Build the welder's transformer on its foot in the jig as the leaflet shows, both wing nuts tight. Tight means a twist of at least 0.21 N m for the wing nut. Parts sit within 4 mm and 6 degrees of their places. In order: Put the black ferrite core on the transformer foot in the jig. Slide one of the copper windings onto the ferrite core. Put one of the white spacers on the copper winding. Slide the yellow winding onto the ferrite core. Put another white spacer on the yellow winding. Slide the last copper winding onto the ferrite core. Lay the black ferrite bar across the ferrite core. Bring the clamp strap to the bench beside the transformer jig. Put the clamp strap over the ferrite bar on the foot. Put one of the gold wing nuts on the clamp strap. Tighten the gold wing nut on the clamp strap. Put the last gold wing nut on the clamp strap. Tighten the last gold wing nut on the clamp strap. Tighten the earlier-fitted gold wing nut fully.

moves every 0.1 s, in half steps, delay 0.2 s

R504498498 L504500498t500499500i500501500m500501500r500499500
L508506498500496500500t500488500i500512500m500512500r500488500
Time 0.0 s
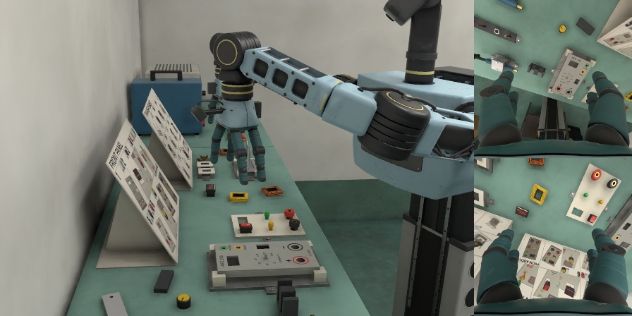C518 R494591608499600498546499411112t519434631i519566631m481566631r481434631e547569651 L500580487499600503453497588112t519566631i519434631m481434631r481566631e565550452

L514516494500488500500r500488500e509498484
R502498500 L520532491500478500500t500489500i500511500m500511500r500489500e517496473
L528544487500468500500t500489500i500511500m500511500r500489500e523496463
L532552485500462500500t500489500i500511500m500511500r500489500
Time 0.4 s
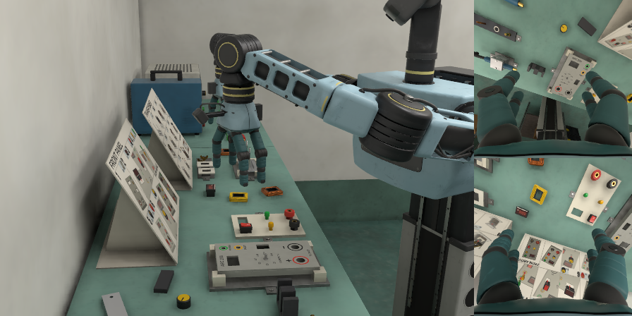C518 R494591608499600498546499411112t519434631i519566631m481566631r481434631e547569651 L502584487499600503446497584090t519553631i519446631m481446631r481554631e566550449

L535554483502460500500t500489500i500511500m500511500r500489500
L533556483502460500500t500489500i500511500m500511500r500489500
L533556483502462500500t500496500i500510500m500510500r500490500
L533556483500462500500t500496500i500504500m500504500r500496500
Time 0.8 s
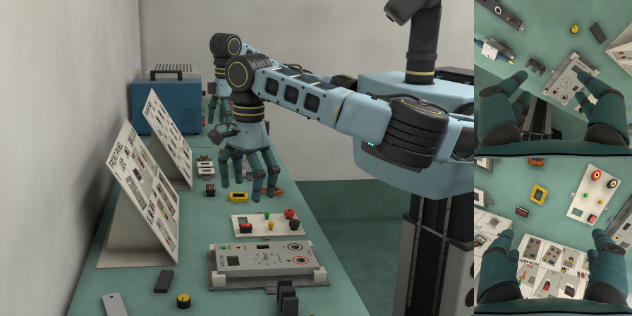C518 R494591608499600498546499411112t519434631i519566631m481566631r481434631e546569651 L507593484498600503428496569063t519539631i519459632m481459632r481541632e570552442

L532554485500460500500t500500499i500500499m500500499r500500499
L535554483500460498500t500493499i500508499m500508499r500492499
L535556483500460498500t500499500i500501500m500501500r500499500
L535556483500460500500t500493499i500511499m500511499r500489499e523518473
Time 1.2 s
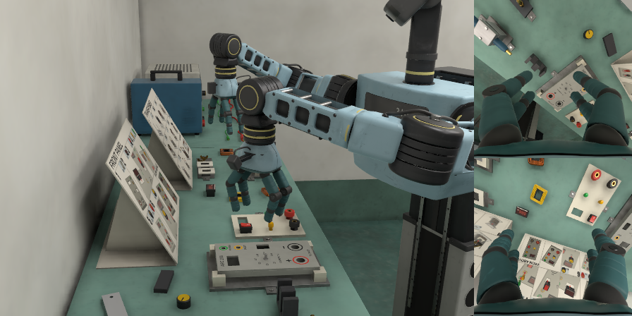C518 R494591608499600498546499411112t519434631i519566631m481566631r481434631e547569651 L511602481497600502415496553057t519536631i519463631m481463631r481537631e574557436

L532556485500462500500t500501500i500499500m500499500r500501500
L532556485500462500500
L532556485500460500500
L534556485502460500500
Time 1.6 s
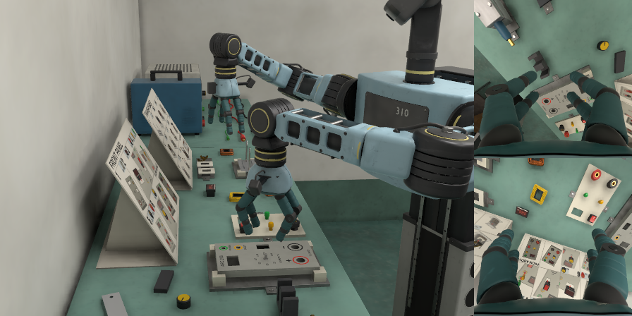C518 R494591608499600498546499411112t519434631i519566631m481566631r481434631e547568651 L516612478497600501405496532051t519534631i519467631m481467631r481533631e578560431

L534556485502460500500
L536556485500462500500e525534481
L535554483500462500500
L530548485500466498500
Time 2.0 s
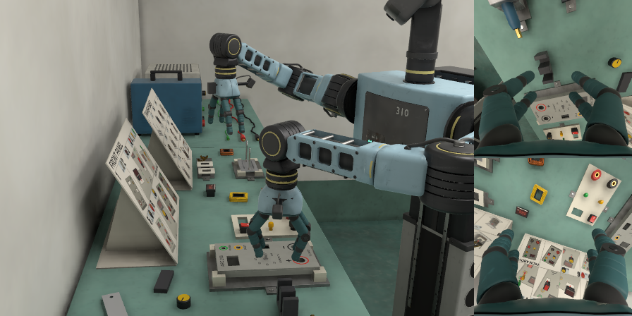C518 R494591608499600498546499411112t519434631i519566631m481566631r481434631e547569651 L522622476496600501400496508054t519535631i519465631m481465631r481535631e583565427

L522536489500472498500
L514524492500482500500
hold
hold
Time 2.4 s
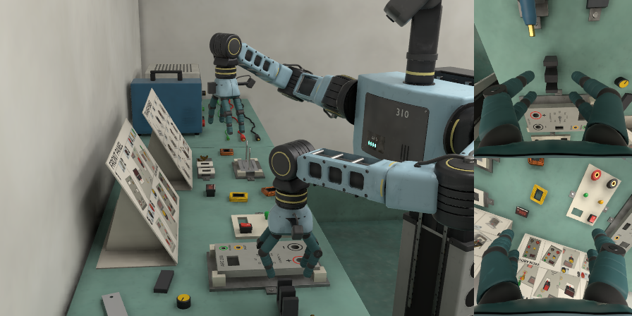C518 R494591608499600498546499411112t519434631i519566631m481566631r481434631e546569651 L526629473497600500400497491054t519535631i519465631m481465631r481535631e586569425

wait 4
L506498498
hold
hold
hold
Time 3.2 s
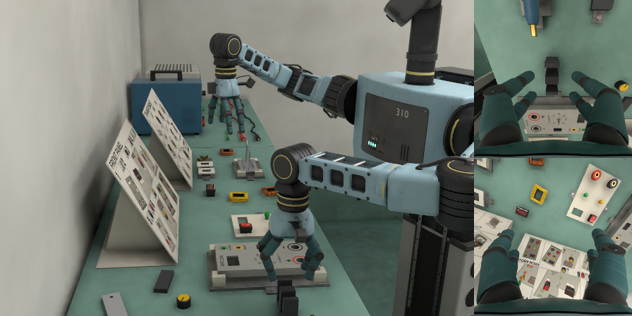C518 R494591608499600498546499411112t519434631i519566631m481566631r481434631e546569651 L526629473496600500401496490054t519535631i519465631m481465631r481535631e586569425

L502502498
L502512498
L502524498
L504538500
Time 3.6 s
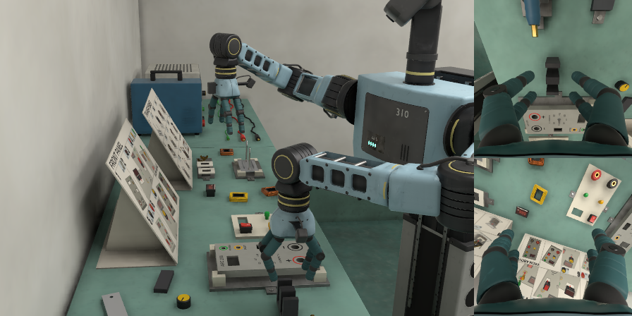C518 R494591608499600498546499411112t519434631i519566631m481566631r481434631e546569651 L526630473496600500401496490054t519535631i519465631m481465631r481535631e586569425

L504548500
L504554500
L504556498500502500500
L502546500
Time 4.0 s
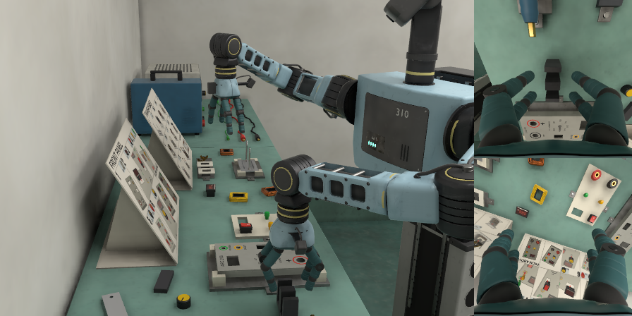C518 R494591608499600498546499411112t519434631i519566631m481566631r481434631e546569651 L526637473497600500401497490054t519535631i519465631m481465631r481535631e586573425

L504534500
L502518500
hold
hold
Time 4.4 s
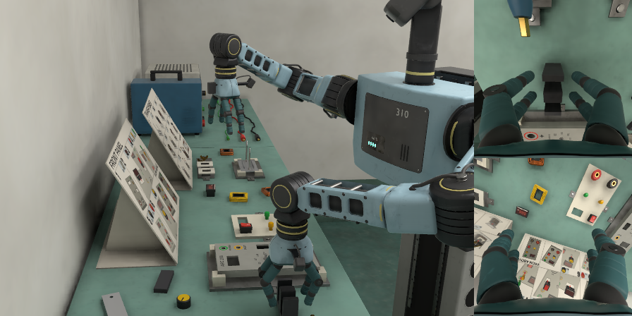C518 R494591608499600498546499411112t519434631i519566631m481566631r481434631e546569651 L526644473497600500400497491054t519535631i519465631m481465631r481535631e586576426

hold
Lt500495500i500505500m500505500r500495500
hold
Lt500495500i500505500m500505500r500495500
Lt500495500i500505500m500505500r500495500
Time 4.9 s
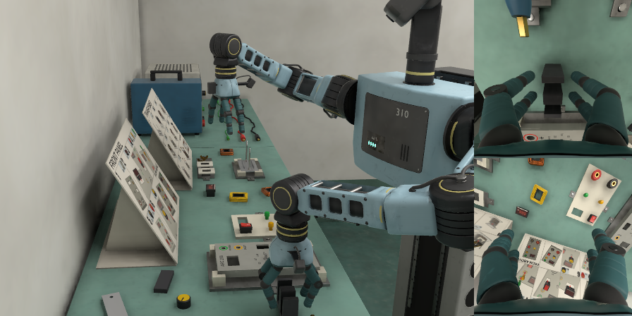C518 R494591608499600498546499411112t519434631i519566631m481566631r481434631e546569651 L526644473497600500401497491046t519531631i519468631m481468631r481532631e586576426

Lt500495500i500505500m500505500r500495500
Lt500495500i500505500m500505500r500495500
Lt500496500i500505500m500505500r500495500
Lt500496500i500505500m500505500r500495500
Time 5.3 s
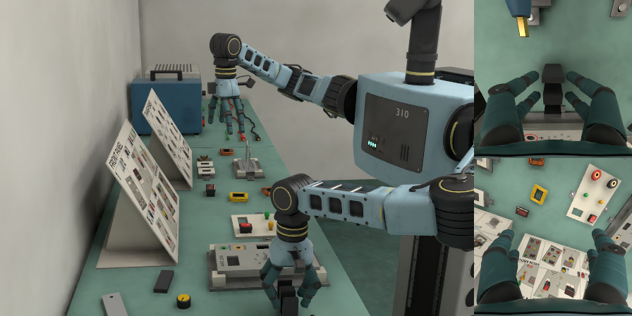C518 R494591608499600498546499411112t519434631i519566631m481566631r481434631e546569651 L526644473497600500401497491037t519526631i519473631m481473631r481527631e586576426

Lt500496500i500505500m500505500r500495500
Lt500496500i500505500m500505500r500495500
Lt500496500i500505500m500505500r500495500
Lt500496499i500507498m500507498r500493498
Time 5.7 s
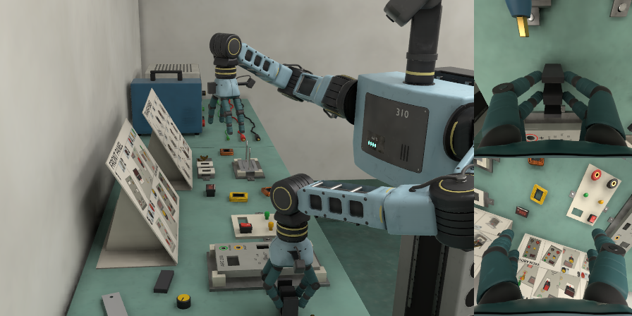C518 R494591608499600498546499411112t519434631i519566631m481566631r481434631e546569651 L526644473497600500401497491027t519521631i519478632m481478632r481521631e586576426

Lt500487495i500521492m500521492r500480492
Lt500479491i500533484m500532484r500468484
Lt500477489i500535481m500535481r500465481
Lt500478490
hold
Lr500467482
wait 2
L504478500
L504456500
L502430500
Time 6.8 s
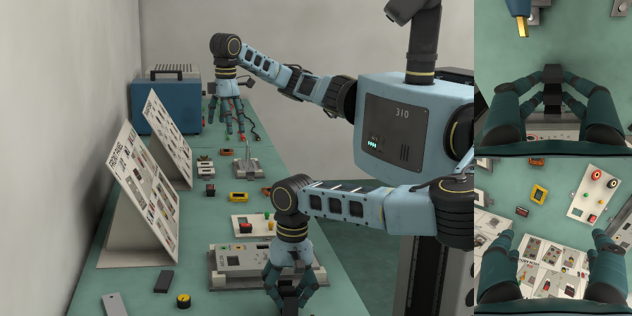C518 R494591608499600498546499411112t519434631i519566631m481566631r481434631e546569651 L526644473497600500400497491023t519519630i519480631m481480631r481519631e586575426

L502412504500498500500
L503410518502490500500
L507416534502482500500
L508428554502472498500
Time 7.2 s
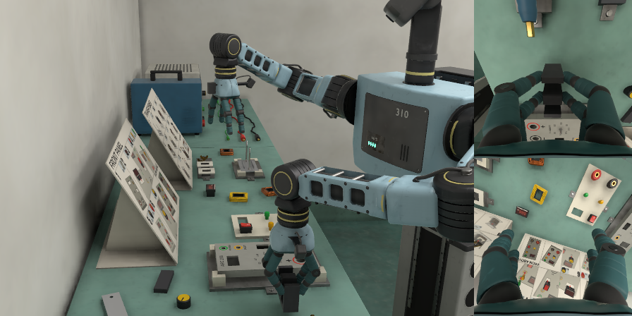C518 R494591608499600498546499411112t519434631i519566631m481566631r481434631e546569651 L526633474496600500401496490023t519519630i519480631m481480631r481519631e586570425

L510438572500464498500
L509444582500458500500
L511448582500458500500
L510458568502466500500e465476533
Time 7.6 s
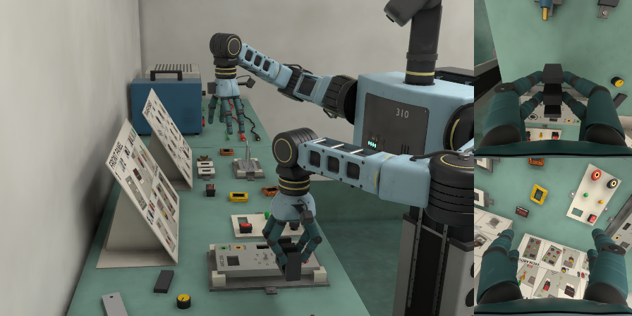C518 R494591608499600498546499411112t519434631i519566631m481566631r481434631e546569651 L528620485497600500405497470023t519519630i519480631m481480631r481519631e580566429

L508468548502474500500
L505482526
L504490510
hold
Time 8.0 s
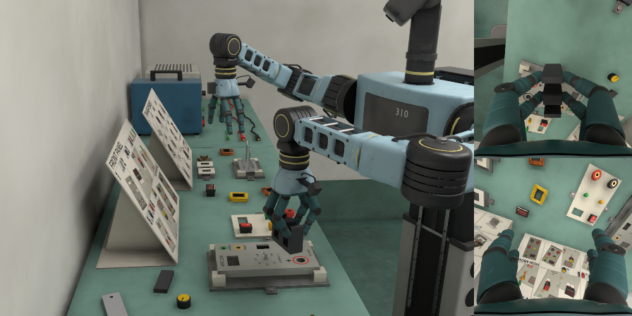C518 R494591608499600498546499411112t519434631i519566631m481566631r481434631e546569651 L528615494497600499411497454023t519519630i519480631m481480631r481519631e575563434

hold
hold
B500499500
B499495498
B497490497
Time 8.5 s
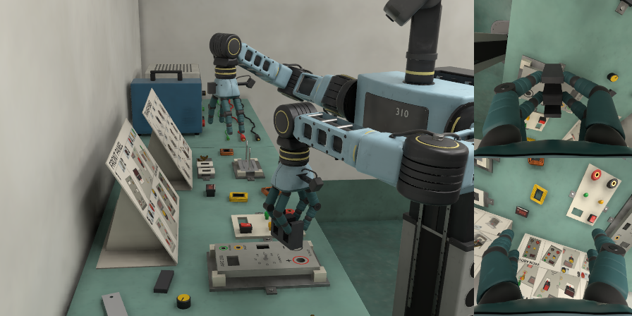C518 R494591608499600498546499411112t519434631i519566631m481566631r481434631e546569651 L528614495497600499412497453023t519519630i519480631m481480631r481519631e575563434

B496484495
B495479493
B494474491
R502500502 B492469490
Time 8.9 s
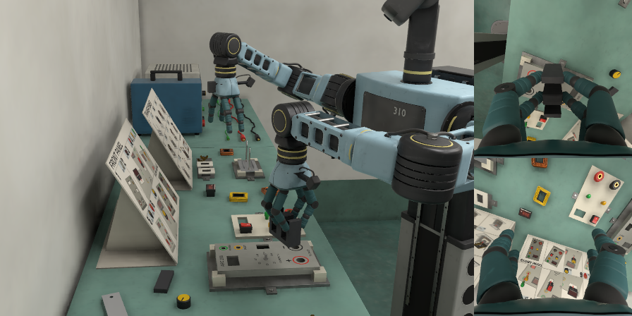C518 R493591616499600498545499411112t519434631i519566631m481566631r481434631e547569658 L526614502497600500411497455023t519519630i519480631m481480631r481519631e572563441

B491464489
B490460488
B489456486
B488452484
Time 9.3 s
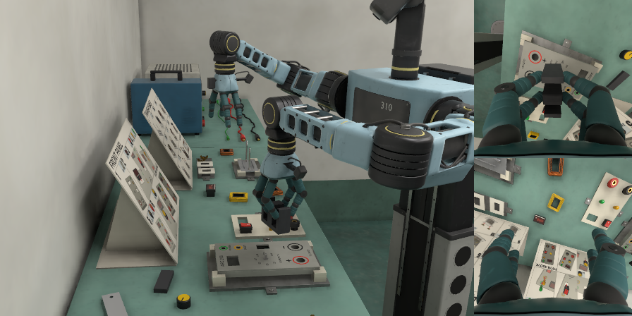C518 R492591633499600498542499409112t519434631i519566631m481566631r481434631e547569676 L522614518497600500410497457023t519519630i519480631m481480631r481519631e565563458

B488448483
B487445483
B486443482
B485441481
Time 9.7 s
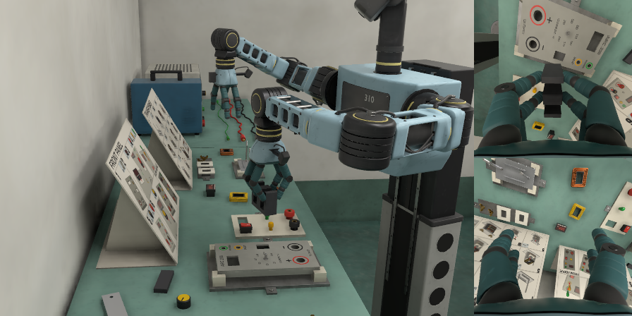C518 R492591660499600498538499407112t519434631i519566631m481566631r481434631e549569702 L516614544497600500408497462023t519519630i519480631m481480631r481519631e556563483

B484439481
B484438480
B484437480
B484436480
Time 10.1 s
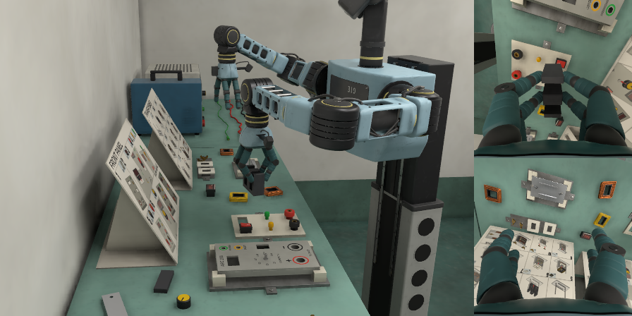C518 R493591693499600498532499405112t519434631i519566631m481566631r481434631e553569732 L511614576497600500406497467023t519519630i519480631m481480631r481519631e547563513

B484436480
B484437480
B484438480
B485440480
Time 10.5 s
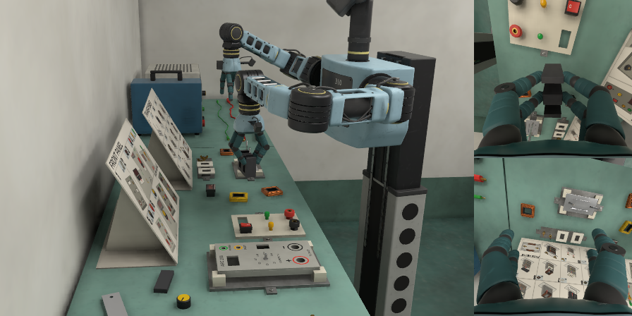C518 R497591729499600498527499404112t519434631i519566631m481566631r481434631e558569763 L507614611497600500404497473023t519519630i519480631m481480631r481519631e539563545

B485442481
B486444482
B487447483
B488450484
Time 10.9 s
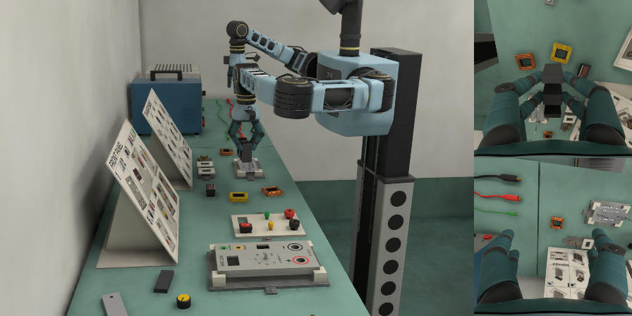C518 R503591765499600498520499402112t519434631i519566631m481566631r481434631e566569792 L506614647497600500402497479023t519519630i519480631m481480631r481519631e534563575

B488453485
B489457487
B491462488
B492467489
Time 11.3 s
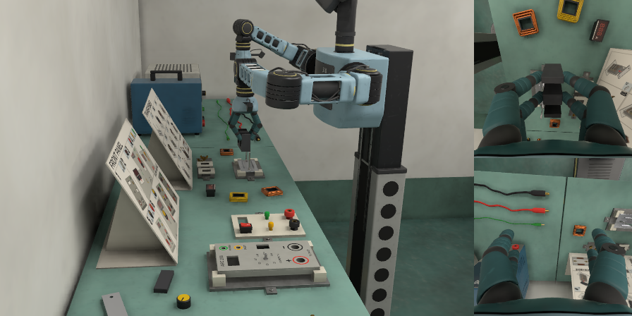C518 R508591789499600498516498401112t519434631i519566631m481566631r481434631e573569815 L506614670497600500401497483023t519519630i519480631m481480631r481519631e531563600

B493471491
B494476493
B495481494
B497486495
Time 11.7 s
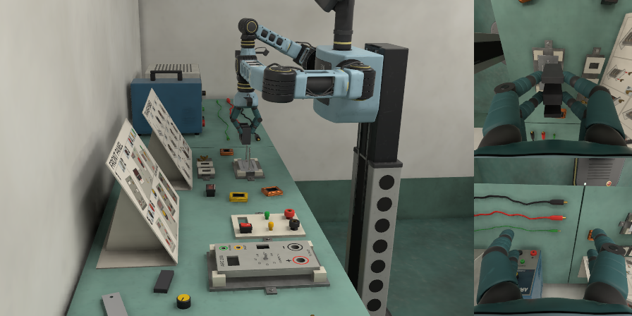C518 R513591806499600498513499401112t519434631i519566631m481566631r481434631e577569829 L507614687497600501401497486023t519519630i519480631m481480631r481519631e530563615

Lt500479491i500535480m500535481 B498491497
hold
hold
L504498496
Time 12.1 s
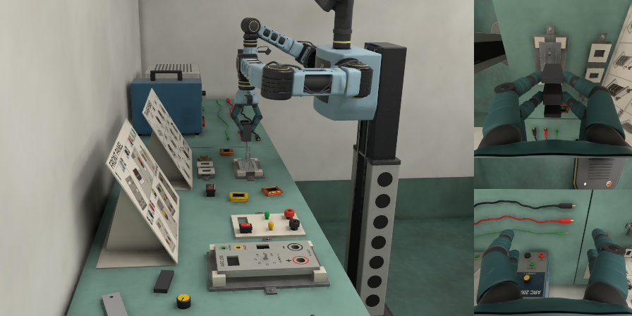C518 R515591812499600498512498401112t519434631i519566631m481566631r481434631e579569833 L507614694497600500401497488023t519519630i519480631m481480631r481520631e530563620

L508504494
L512510492502502500500
L516516487
L517516485
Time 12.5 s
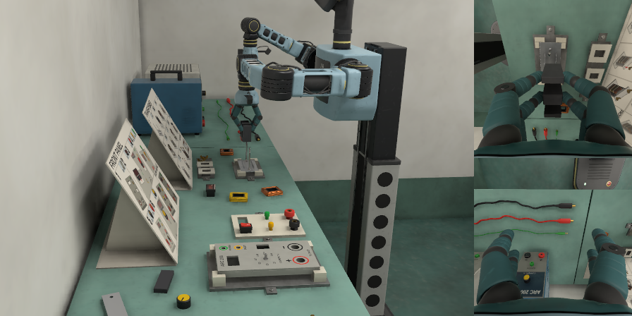C518 R515591812499600499512499401112t519434631i519566631m481566631r481434631e579569833 L508615693497600501401497488023t519519630i519480631m481480631r481520631e530563619

L512510486
L508504492
hold
hold
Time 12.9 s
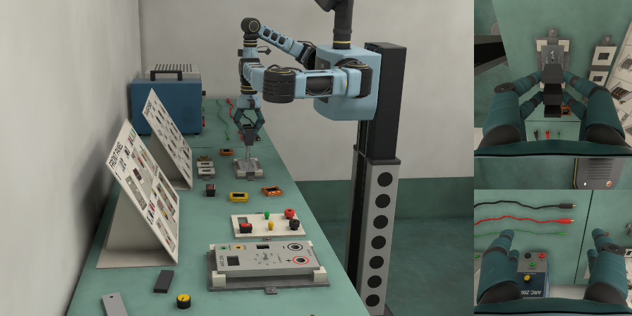C518 R515591812499600498512499401112t519434631i519566631m481566631r481434631e579569833 L510618691497600501401497488023t519519630i519480631m481480631r481520631e531565617

hold
hold
L502500498
L502504500
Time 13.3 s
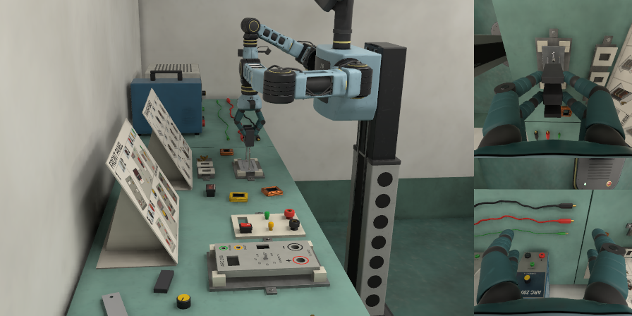C518 R515591812499600498512499401112t519434631i519566631m481566631r481434631e579569833 L510618691497600501401497488023t519519630i519480631m481480631r481520631e531565617

L500508502500502500500
L500510502
L502510500
L504510498
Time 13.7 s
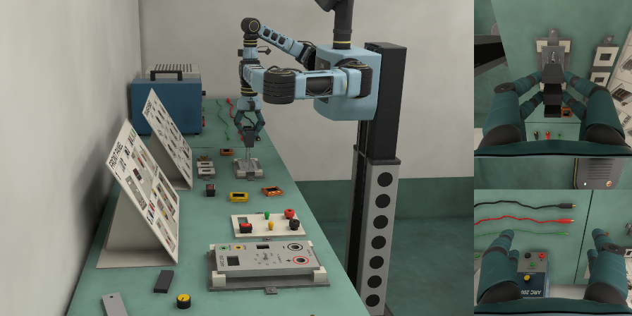C518 R515591812499600498512499401112t519434631i519566631m481566631r481434631e579569833 L510620692497600501401497489023t519519630i519480631m481480631r481520631e531565617

L504510498
L504510498
L502510498
L502512498
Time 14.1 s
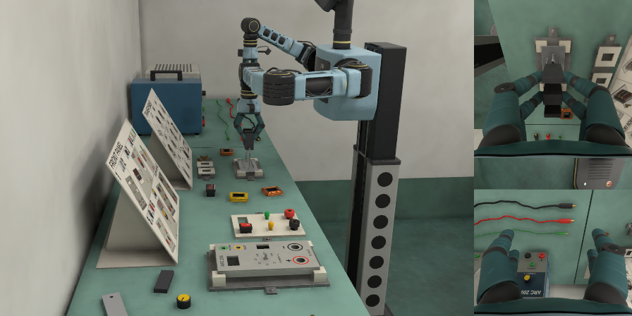C518 R515591812499600498512499401112t519434631i519566631m481566631r481434631e579569833 L510622692497600501401497489023t519519630i519480631m481480631r481520631e531566617

L502512498
L504512498
L504510498
L504510498
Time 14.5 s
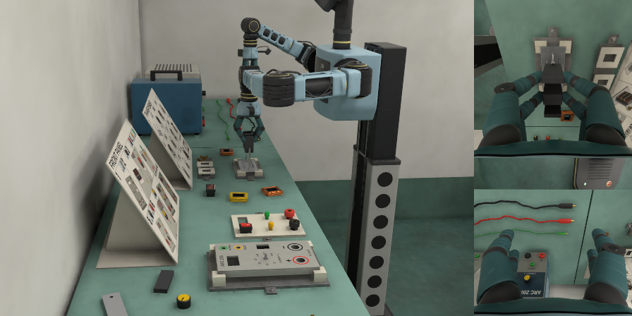C518 R515591812499600498512499401112t519434631i519566631m481566631r481434631e579569833 L510625692497600501401497489023t519519630i519480631m481480631r481520631e531568617

L502510498
L502510498
L502510498
L502510498
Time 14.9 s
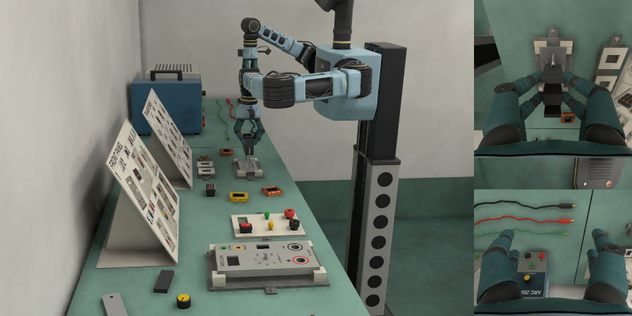C518 R515591812499600498512499401112t519434631i519566631m481566631r481434631e579569833 L510627692497600501401497489023t519519630i519480631m481480631r481520631e531569617

L502512500
L502512500
L502510500
L502510498
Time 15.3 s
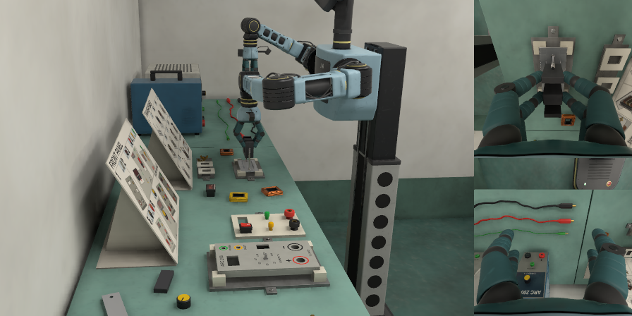C518 R515591812499600498512499401112t519434631i519566631m481566631r481434631e579569833 L510630692497600501401497489023t519519630i519480631m481480631r481520631e531570618

L502510498
L502510498
L502510498
L502512498
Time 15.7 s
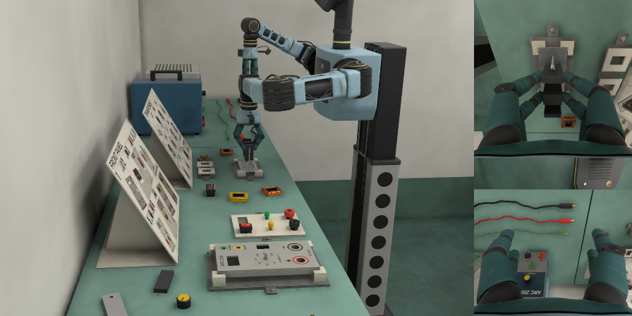C518 R515591812499600498512499401112t519434631i519566631m481566631r481434631e579569833 L510632692497600501401497489023t519519630i519480631m481480631r481520631e531571618

L504512498
L504512498
L504510498
L502510498
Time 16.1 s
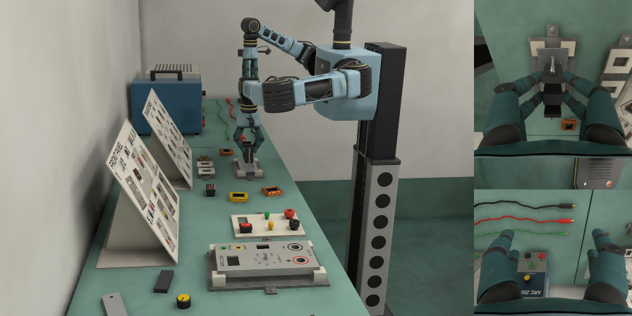C518 R515591812499600498512499401112t519434631i519566631m481566631r481434631e579569833 L510634692497600501401497489023t519519630i519480631m481480631r481520631e531572618

L502508498
hold
hold
hold
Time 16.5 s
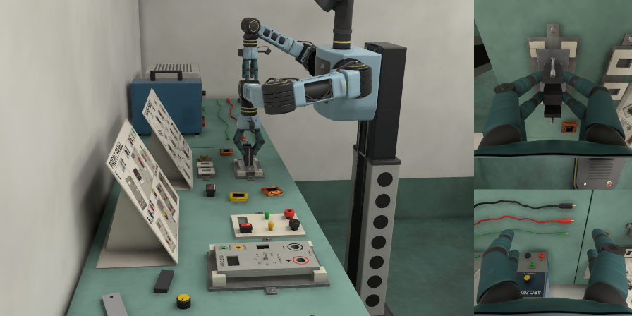C518 R515591812499600498512499401112t519434631i519566631m481566631r481434631e579569833 L510636692497600501401497489023t519519630i519480631m481480631r481520631e531573618

Lt500480492m500535480
hold
hold
L502496500
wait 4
L504498498
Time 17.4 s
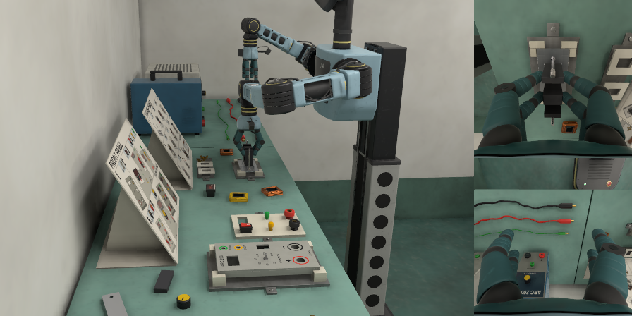C518 R515591812499600498512499401112t519434631i519566631m481566631r481434631e579569833 L510636692497600501401497489023t519519630i519480631m481480631r481520631e531573618

L504500496
L502502496
L502504496
L502504498
L502504498
L502504500
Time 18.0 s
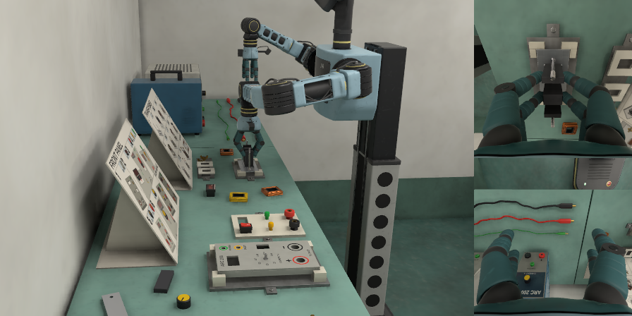C518 R515591812499600498512499401112t519434631i519566631m481566631r481434631e579569833 L510637692497600501401497489023t519519630i519480631m481480631r481520631e531574618

L502504500
L502504498
L502504498
L504504498
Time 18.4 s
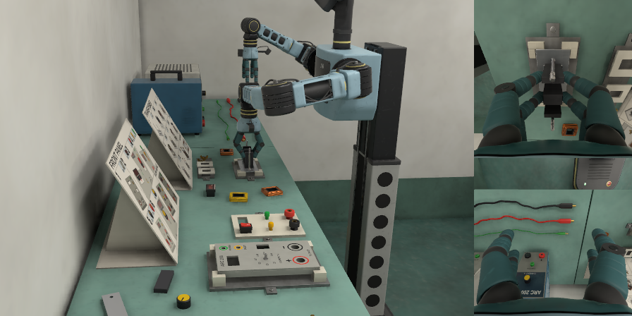C518 R515591812499600498512499401112t519434631i519566631m481566631r481434631e579569833 L510639692497600501401497489023t519519630i519480631m481480631r481520631e531574618

L504504498
L504506498
L502496498
hold
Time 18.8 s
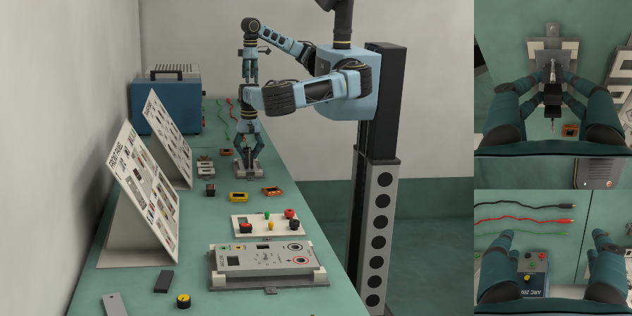C518 R515591812499600498512499401112t519434631i519566631m481566631r481434631e579569833 L510639692497600501401497489023t519520630i519480631m481480631r481520631e531574618

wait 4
L502500500t500482493i500530484m500530484r500471485
Lt500492497i500514495m500513495r500487495
Lt500501500i500499500m500499500r500501500
Lt500503500i500497500m500497500r500503500
Lt500504500i500496500m500496500r500504500
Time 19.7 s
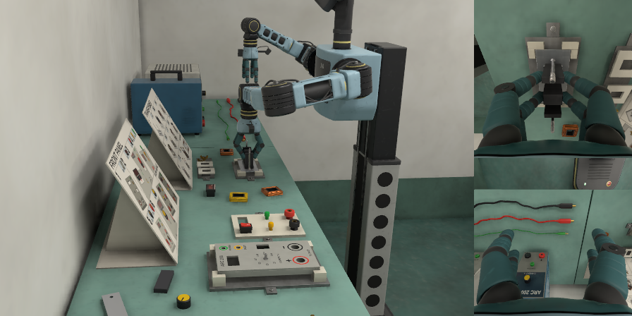C518 R515591812499600498512499401112t519434631i519566631m481566631r481434631e579569833 L510639692497600501401497489025t519521630i519479631m481479631r481521631e531574618

Lt500514500i500486500m500486500r500515500
Lt500526500i500474500m500475500r500526500
Lt500523500i500476500m500476500r500524500
Lt500514500
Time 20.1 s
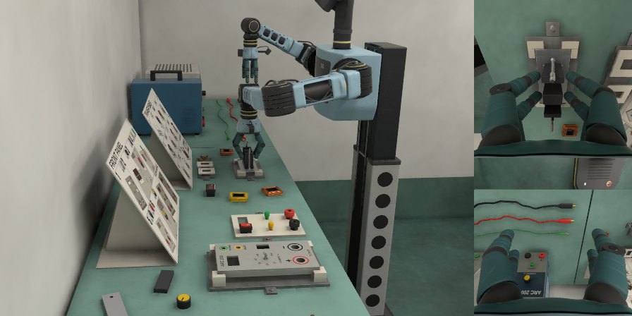C518 R515591812499600498512499401112t519434631i519566631m481566631r481434631e579569833 L510639692497600501401497489053t519536631i519466631m481466631r481534631e531574618

hold
hold
Lt500501500
hold
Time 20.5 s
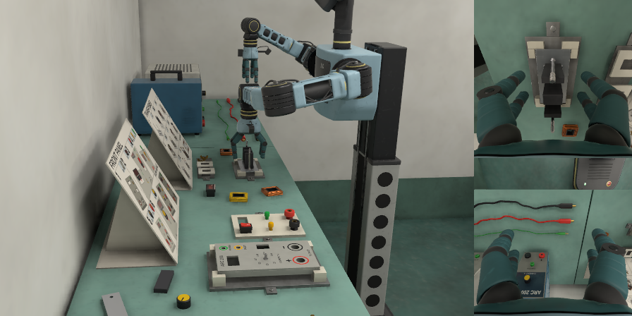C518 R515591812499600498512499401112t519434631i519566631m481566631r481434631e579569833 L510639692497600501401497489083t519550631i519450631m481450631r481550631e531574618

hold
L502480496
L502460496
L502436492
L504426488
L509432474500496500500
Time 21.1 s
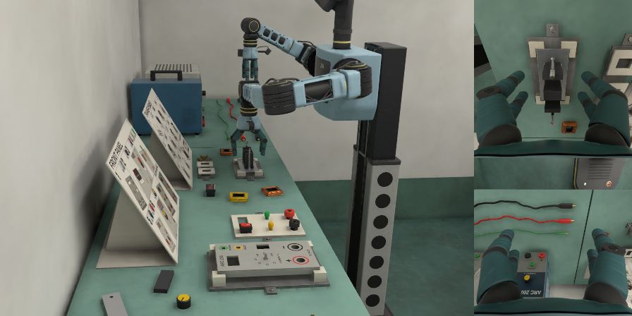C518 R515591812499600498512499401112t519434631i519566631m481566631r481434631e579569833 L510634691497600501401497489083t519550631i519450631m481450631r481550631e531572617

L515450458500492500500
L522472439500488500500
L528490423498486500500
L533500413498486500500
